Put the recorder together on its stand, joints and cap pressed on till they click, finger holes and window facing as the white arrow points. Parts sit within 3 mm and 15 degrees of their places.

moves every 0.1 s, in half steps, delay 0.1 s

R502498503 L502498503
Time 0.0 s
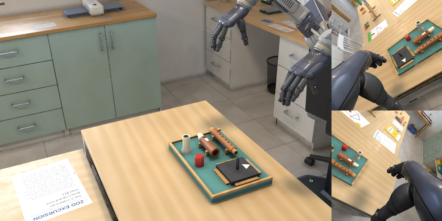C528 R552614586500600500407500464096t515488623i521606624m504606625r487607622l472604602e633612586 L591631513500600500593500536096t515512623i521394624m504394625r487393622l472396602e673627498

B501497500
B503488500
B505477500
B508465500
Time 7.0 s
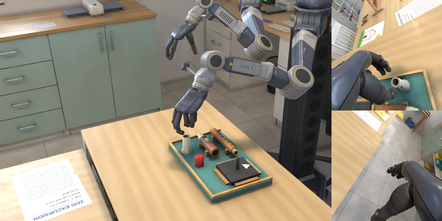C528 R511643646500600500407500464096t515488623i521606624m504606625r487607622l472604602e592640647 L507666535500600500575500566039t515480624i524426625m506426625r490460566l479461560e603639555

hold
hold
hold
L503498505
L503496505
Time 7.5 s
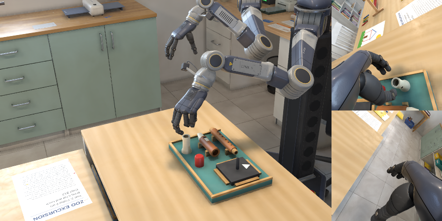C528 R511642646500600500407500464096t515488623i521606624m504606625r487607622l472604602e591640647 L507666535500600500575500566042t515482624i524425626m507425625r490460566l479461560e603639555

hold
hold
hold
L499514503t500498500i500502499
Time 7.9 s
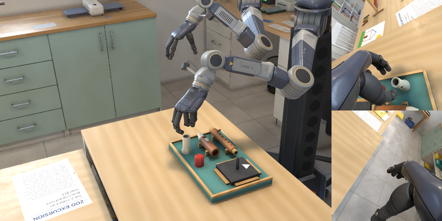C528 R511642646500600500407500464096t515488623i521606624m504606625r487607622l472604602e591640647 L507666535500600500575500566042t515482624i524425626m507425625r490460566l479461560e603639555

L499530503t500494500i500504500m499502500r500500499l500500499
L500536504t500499500i500501500m499500500r500500501
L501536502t500496500i500502500m500502500r500500499
L501528502500500500500t500499500m500503500r500500501
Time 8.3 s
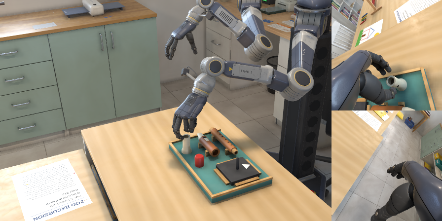C528 R511642646500600500407500464096t515488623i521606624m504606625r487607622l472604602e591640647 L507674535500600500575500566037t515478624i524428625m506426625r490460566l478461559e603643557

L502520503t500498500i500502500m500501500
L502510503t500493499i500505500m500503500r500499498l501500499
Lt500499500i500501500m500501500r500499500l501500500
Lt500495499i500502499m500503499r500500499l500500499
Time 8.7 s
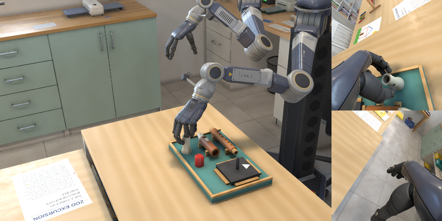C528 R511642646500600500407500464096t515488623i521606624m504606625r487607622l472604602e591640647 L507677535500600500575500566029t515474624i524431625m506429625r490459565l479461559e604644557

L501496502t500499501i500504500m500503500r500500501l500500501
Lt500498501m500504501
Lt500498501r500500501
Lt500496500i500504500m500504500
Lt499500500i500505500m500505500
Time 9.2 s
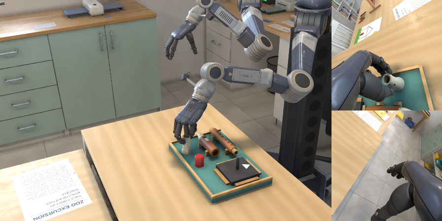C528 R511642646500600500407500464096t515488623i521606624m504606625r487607622l472604602e591640647 L507676535500600500575500566023t515472625i524435625m506433626r490460566l479461559e604644557

Li500499500m500505500
Lt500496499i500501499m500501499
Lt501489498i499503499m500501499r500500498l500500499
L503496501t501487497i499505499m500502498r500500497l501500497
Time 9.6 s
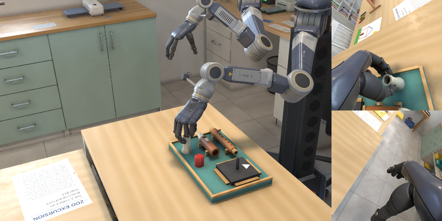C528 R511642646500600500407500464096t515488623i521606624m504606625r487607622l472604602e591640647 L507676535500600500575500566022t515472625i524436625m506435625r490460566l479461559e604644557

L507474496500504500500t501490497m500504498
L514452488502508499500i499506498m500505498r500500497l501500497e506476483
L528444473504516500500r500500497e519472476
L543448458503522498500t501491498l500500498e532478475
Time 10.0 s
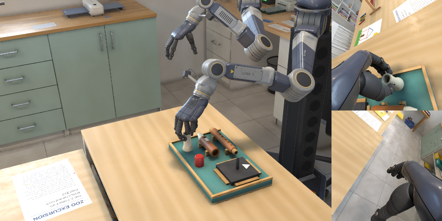C528 R511642646500600500407500464096t515488623i521606624m504606625r487607622l472604602e591640647 L509670533501600501578499562020t515470624i524436625m506435625r490460562l479461556e606641554

L557452445502528499500t501490498r500500497l500500498e541482475
L567458440502532499500e546484476
L575468437502532499500r500499497l500499498e549488482
L578474438500532500500t501489497l500499498e547488485
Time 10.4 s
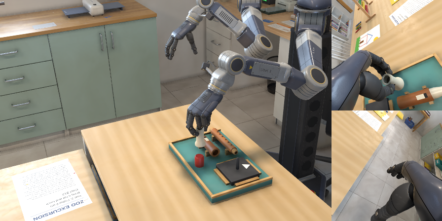C528 R511642646500600500407500464096t515488623i521606624m504606625r487607622l472604602e591640647 L522661520502600502590497544020t515471624i524436625m506435625r490460559l479461554e616637549

L578478438499532503500t501488497i499506499
L577480441497530504500r499499499l500499499
L568488450497526502500t502487496i499507498m500506498l500499499
L556498462497520502500r500499499
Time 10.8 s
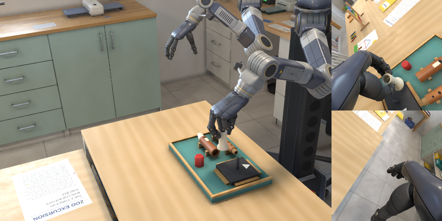C528 R511642646500600500407500464096t515488623i521606624m504606625r487607622l472604602e591640647 L539657507500600501597499522020t515470624i524436626m506435625r490459557l478459552e625636547

L536510478498512501500r500499499l500499499
L517518490499506498500
L505510497
L503502501
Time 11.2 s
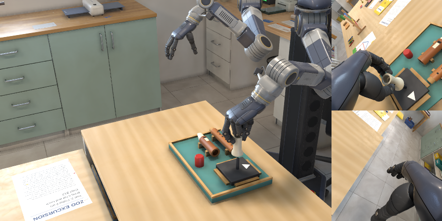C528 R511642646500600500407500464096t515488623i521606624m504606625r487607622l472604602e591640647 L545659502500600500599500514019t515470624i524436625m506435625r490458556l478458551e627636547

hold
hold
hold
L501502502502500503500
L501506502505500504500
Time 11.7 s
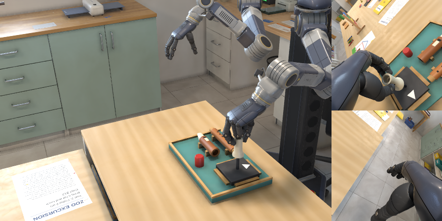C528 R511642646500600500407500464096t515488623i521606624m504606625r487607622l472604602e591640647 L545660502500600501599500514019t515470624i524436625m506435625r490458556l478458551e627637547

L504510503
L504512503503500501500
L504514503
L502516503
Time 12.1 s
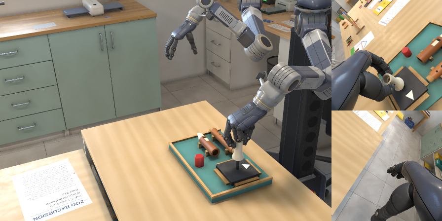C528 R511642646500600500407500464096t515488623i521606624m504606625r487607622l472604602e591640647 L545663502498600503599501514019t515470624i524436625m506435625r490458556l478458551e627638548

L501522502
L501528502
L500530504e505510504
L500528504
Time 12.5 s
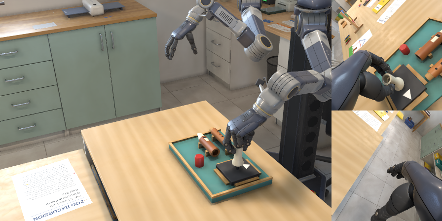C528 R511642646500600500407500464096t515488623i521606624m504606625r487607622l472604602e591640647 L545669502499600503599501514019t515470624i524436625m506435625r490458556l478458551e628641549

L501520502
L501514502
L502506503
hold
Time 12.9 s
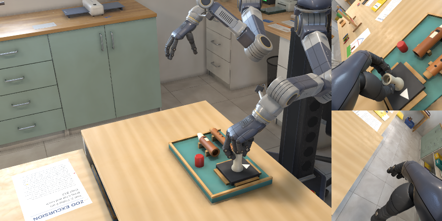C528 R511642646500600500407500464096t515488623i521606624m504606625r487607622l472604602e591640647 L545673502498600503599501514019t515470624i524436625m506435625r490458556l478458551e628642550

hold
L501500502
hold
Lt501491498i499506499m500504499r500499500
Lt500497500i500502500m500501500r500499500
Lt500501500i500499500m500499500r500501500
Lt500502500i500498500m500498500r500501500
Lt500503500i500496500m500497500
Lt500504500i500496500m500496500
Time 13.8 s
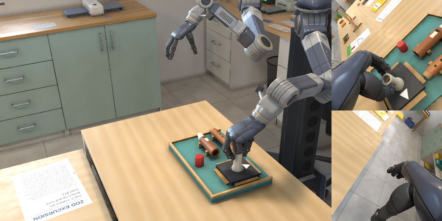C528 R511642646500600500407500464096t515488623i521606624m504606625r487607622l472604602e591640647 L545673502499600503599501514024t515472624i524434626m506434625r490458556l478458551e628642550

Lt500504500i500496500m500496500r500501504l500502504
Ll500501503
Li500498500r500501507l501502506
Lt500501500l500500503
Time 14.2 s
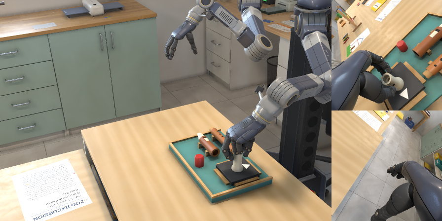C528 R511642646500600500407500464096t515488623i521606624m504606625r487607622l472604602e591640647 L545673502499600503599501514032t515476624i524430626m506429625r490459560l478459554e628642550

L502494503r500501504l500500503
L501482506498500501500r500500502l500500502
L500470512497498502500r500500502
L496466530495496503500
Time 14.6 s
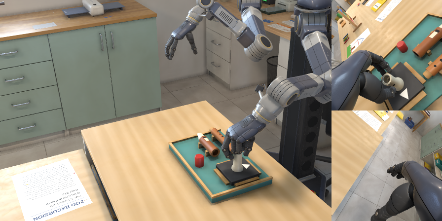C528 R511642646500600500407500464096t515488623i521606624m504606625r487607622l472604602e591640647 L545671502498600502599502514033t515477624i524429626m506429625r490460565l478460558e629642550

L493474552491492505500t500502500i500499500m500499500l501500501
L489490575491488505500
L488508589492486502500m500499500l500501501
L487518596497484499500l500501501e514540529
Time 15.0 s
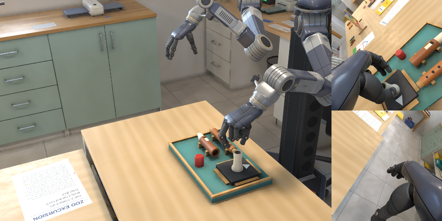C528 R511642646500600500407500464096t515488623i521606624m504606625r487607622l472604602e591640647 L543667514495600496598506521035t515478624i524428626m506428625r490460566l479460559e633651555

L487522596504482495500
L491522587508482493500
L495518574508484493500
L499508544507490496500
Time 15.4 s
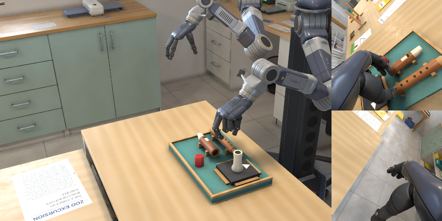C528 R511642646500600500407500464096t515488623i521606624m504606625r487607622l472604602e591640647 L541672533499600498594502534036t515479624i524428626m506428625r490460566l479461560e633657560

hold
L501498502
hold
L501500502t500499500i500501500m500501500
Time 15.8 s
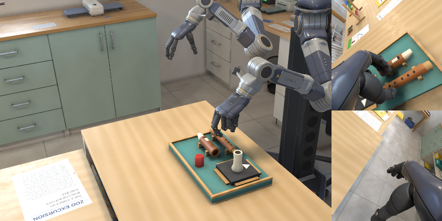C528 R511642646500600500407500464096t515488623i521606624m504606625r487607622l472604602e591640647 L541673537500600500593500537036t515479624i524428626m506428625r490460566l479461560e633657561

L501514502
L501528502
L501536502497502499500t500499500i500501500m500501500
L501536502t500499500
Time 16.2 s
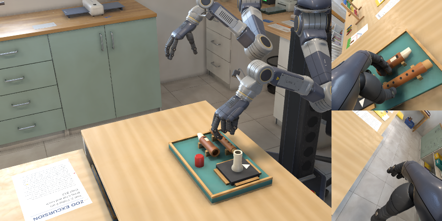C528 R511642646500600500407500464096t515488623i521606624m504606625r487607622l472604602e591640647 L541677537500600500593500537034t515478624i524429626m506429625r490460566l479461560e634660563

L501530502500500500500e507508508
L501520502
L501510502
hold
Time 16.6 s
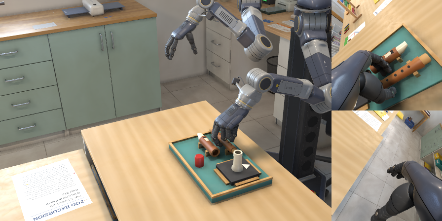C528 R511642646500600500407500464096t515488623i521606624m504606625r487607622l472604602e591640647 L541683537500600500593500536033t515477624i524430626m506430625r490460566l479461560e635661564

hold
Lt500496500i500505500m500504500
Lt500495500i500506500m500505500
Lt500495500i500506500m500505500
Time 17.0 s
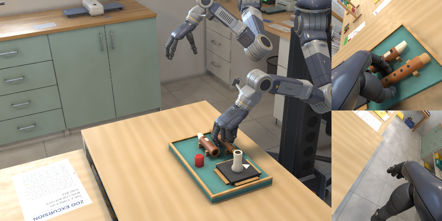C528 R511642646500600500407500464096t515488623i521606624m504606625r487607622l472604602e591640647 L541684536500600500593500536026t515474624i524434626m506433625r490460566l479461560e635661564

Lt500495500i500506500m500505500
Lt500496500i500506500m500505500
Lt500501500i500501500m500502500
Lt500495499i499504499m500502499l500500499
Lt501490497i499506498m500503498r500500497l500500498
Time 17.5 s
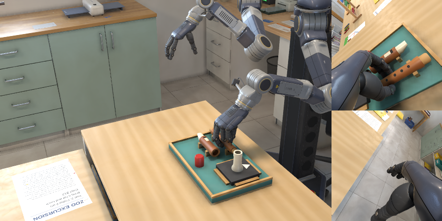C528 R511642646500600500407500464096t515488623i521606624m504606625r487607622l472604602e591640647 L541683536500600500593500536021t515472625i524437626m506436626r490460566l479461560e635661564

L502496503t501487496i499507497m500505497l501500497
L503482501501500502500r500500497l501499497
L503466498502498503500t501489497r500500497
L505460493503492510500m499504499r500500497l501499498
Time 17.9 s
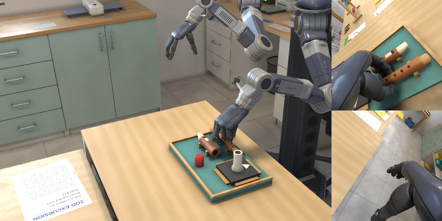C528 R511642646500600500407500464096t515488623i521606624m504606625r487607622l472604602e591640647 L541680536499600501593501537019t515471624i524438625m507437624r490460562l479460556e635661564

L507460487507488517500r500500497l500500498
L509464479510484522500
L510468476512480525500r500499497l500500498
L511470475514480529500
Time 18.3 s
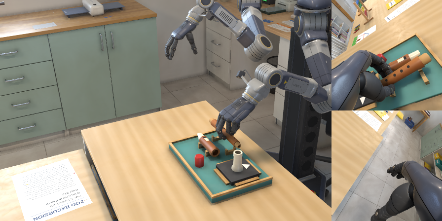C528 R511642646500600500407500464096t515488623i521606624m504606625r487607622l472604602e591640647 L542673532483598507587512548019t515471624i524438625m506437625r490460559l479460554e637663566

L513470474516480528500l500499498
L512468477515480526500r499499498
L512468477513478527500
L513470479514478529500
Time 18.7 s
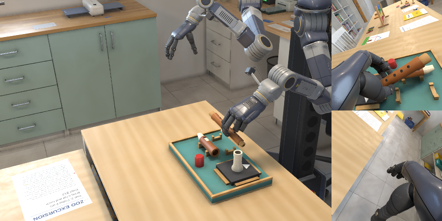C528 R511642646500600500407500464096t515488623i521606624m504606625r487607622l472604602e591640647 L543666526461591513574523563019t515471624i524438625m506437625r490458557l478459552e639667571

L513470479514478529500r500498499l500499499
L512472480513480527500e507514521
L512472480513480527500e505512522
L512472480513478527500e500514525
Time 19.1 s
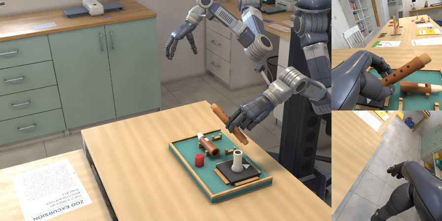C528 R511642646500600500407500464096t515488623i521606624m504606625r487607622l472604602e591640647 L545659521441580514558529576019t515471624i524438625m506437625r490457556l478458551e640670576

L511476482514480529500e497516527
L511478482514480529500e497516527
L511478482513478527500
L511480482513478527500
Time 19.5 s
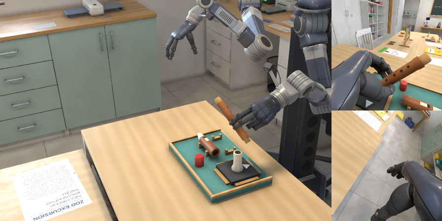C528 R511642646500600500407500464096t515488623i521606624m504606625r487607622l472604602e591640647 L547654517424564511538531587019t515471624i524438625m506437625r490457556l478458551e640673582

L507482484514480529500
L506482483514480529500
L505484484513480527500
L506488485513480527500
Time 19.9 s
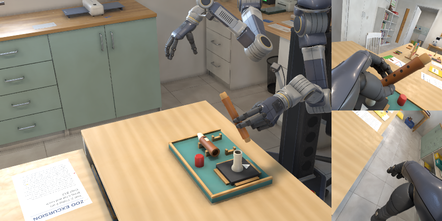C528 R511642646500600500407500464096t515488623i521606624m504606625r487607622l472604602e591640647 L547650512411545504518527595019t515471624i524438625m506437625r490457556l478458551e638676588

L506490485513478527500
L503490485514478529500
L501492486512478530500
L499496487513480527500
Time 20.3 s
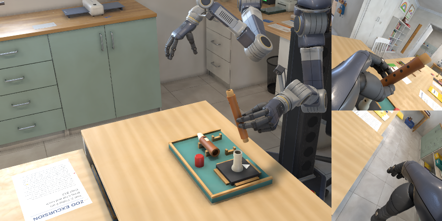C528 R511642646500600500407500464096t515488623i521606624m504606625r487607622l472604602e591640647 L548648508404525492497519598019t515471624i524438625m506437625r490457556l478458551e635679594

L499498487513480527500
L498502485514480529500
L497504486513480527500
L497508490510484522500
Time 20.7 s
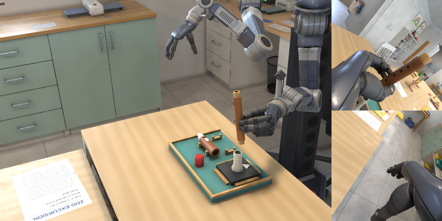C528 R511642646500600500407500464096t515488623i521606624m504606625r487607622l472604602e591640647 L547647503402507479480506598019t515471624i524438625m506437625r490457556l478458551e631680599

L497514495507488517500
L499518498505492509500
L500516500502496503500
L503510501
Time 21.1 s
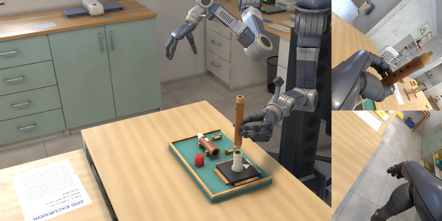C528 R511642646500600500407500464096t515488623i521606624m504606625r487607622l472604602e591640647 L546651502404500474474500596019t515471624i524438625m506437625r490457556l478458551e629680602

hold
hold
hold
L501500502502500499500
L500502500503500498500
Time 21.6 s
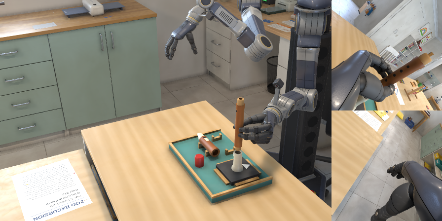C528 R511642646500600500407500464096t515488623i521606624m504606625r487607622l472604602e591640647 L546652502404500473473500596019t515471624i524438625m506437625r490457556l478458551e629680602

L500504500503500498500
L501506502
L502508503502498499500
L502510503
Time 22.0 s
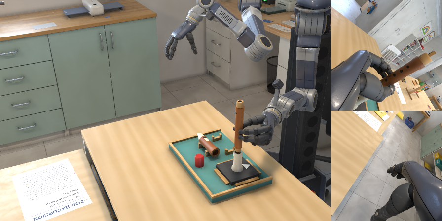C528 R511642646500600500407500464096t515488623i521606624m504606625r487607622l472604602e591640647 L546654502404502473473498596019t515471624i524438625m506437625r490457556l478458551e629680602

L499510503
L501510502
hold
hold
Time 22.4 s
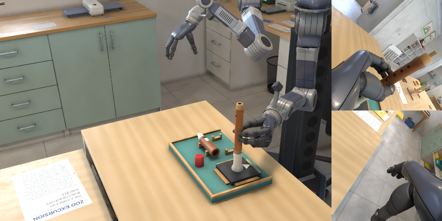C528 R511642647500600500407500464096t515488623i521606624m504606625r487607622l472604602e591640647 L546655502404502472472498596019t515471624i524438625m506437625r490457556l478458551e629681603

L501504502
hold
Lt501485496i498508498m500506498r500500501
Lt502474491i497514496m500512495r500501501l501500501
L501504502t503465485i496519493m499516492
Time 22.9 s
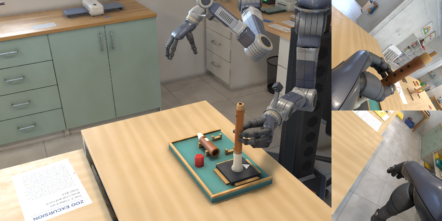C528 R511642647500600500407500464096t515488623i521606624m504606625r487607622l472604602e591640647 L546655501404502472472498596019t516470624i524437625m506437625r490457556l478458551e629681602

L501506502
L501510502t503465484i497520492m499517492r500499499
L500514504l500500499
L500516504
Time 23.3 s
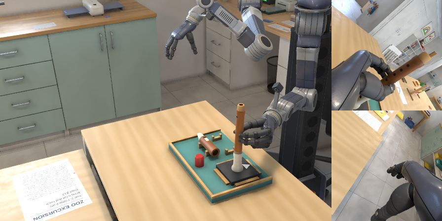C528 R511642647500600500407500464096t515488623i521606624m504606625r487607622l472604602e591640647 L546656501404501472472498596017t516469624i523437626m506437625r490457556l479458552e629681603

L501518502
L501522502
L499526503
L499526503503502496500
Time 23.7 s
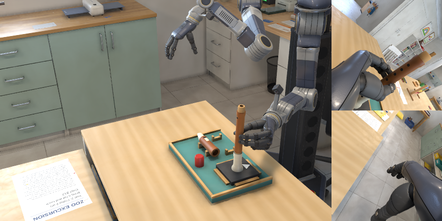C528 R511642647500600500407500464096t515488623i521606624m504606625r487607622l472604602e591640647 L547657501404500472472499596017t517469624i524437626m507437625r490457556l478458551e630681603

L499526503
L498518501
L499514503t500466484
L499510503
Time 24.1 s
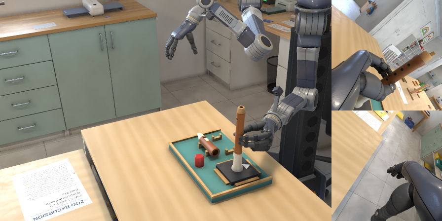C528 R511642647500600500407500464096t515488623i521606624m504606625r487607622l472604602e591640647 L546658502404501473473500596017t518469624i524437626m507437625r490457556l478458551e630681603

L501506502
L501502502
L501502502
hold
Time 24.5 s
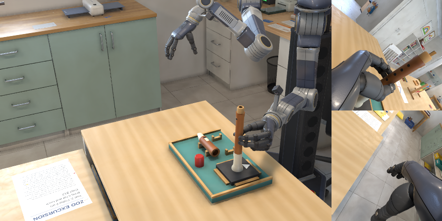C528 R511642647500600500407500464096t515488623i521606624m504606625r487607622l472604602e591640647 L546658502404502473473499596017t516469624i523438626m507437625r490457556l478458551e630681603

hold
Lt500482494i499510497m499509497
Lt501500500i500501500m500501500
Lt500501500i500498500m500499500
Lt500502500i500497500m500497500
Lt499502500i500496500m500496500
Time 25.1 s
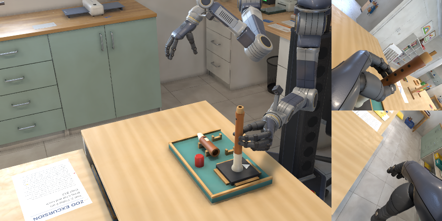C528 R511642646500600500407500464096t515488623i521606624m504606625r487607622l472604602e591640647 L546659502404502473473498596021t517472624i524436626m507436625r490457556l478458551e630681603

Lt499506500i500494500m500493500r500501502l500501501
Lt499505500m500496500r500500504l501503503
Lt499503500r500501504l501502505
Lr500503504
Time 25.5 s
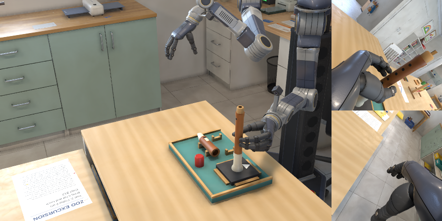C528 R511642646500600500407500464096t515488623i521606624m504606625r487607622l472604602e591640647 L546659502404503473473498596032t516477624i524430626m507430625r490457559l479460553e630681603

Lt499500500r500503504l500500502
L509496504r500501504l500500502
L525496509r500499503
L537498514498502497500r500500502l500500502
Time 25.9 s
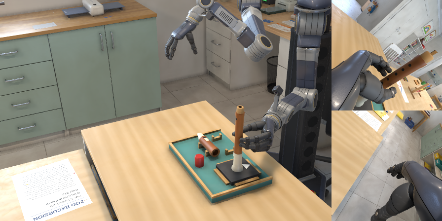C528 R511642646500600500407500464096t515488623i521606624m504606625r487607622l472604602e591640647 L548658502404502473473498596033t515477624i524429626m507430625r490460564l479461557e631681604

L541498516496506493500r500500502l500500502
L535496517493510488500t500505500i500495500m499495500
L525494520490516483500l500500501
L517494522487522477500
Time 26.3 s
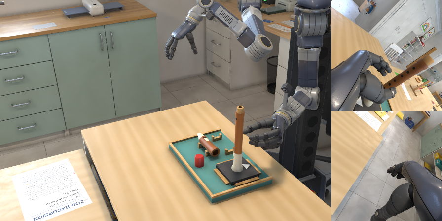C528 R511642646500600500407500464096t515488623i521606624m504606625r487607622l472604602e591640647 L555659505403508478478503598038t515479624i524427626m506427625r490460566l478461559e635681607

L513494523485524474500t500501500e517498486
L508494523485524474500
L505496522487524473500
L498496522486524471500
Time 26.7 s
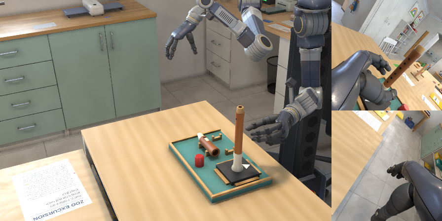C528 R511642646500600500407500464096t515488623i521606624m504606625r487607622l472604602e591640647 L558659510404526494498515599042t515482624i524424626m506425625r490460566l478461559e638681604

L496498521486524471500
L494500522487524473500
L492500523487522473500
L488500523487522473500
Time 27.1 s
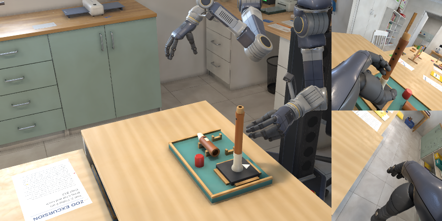C528 R511642646500600500407500464096t515488623i521606624m504606625r487607622l472604602e591640647 L557659515411546507519524595042t515482624i524424626m506425625r490460566l478461559e640679597

L483500523487522473500
L480502522487522473500
L476504523486522471500
L474504524484522472500
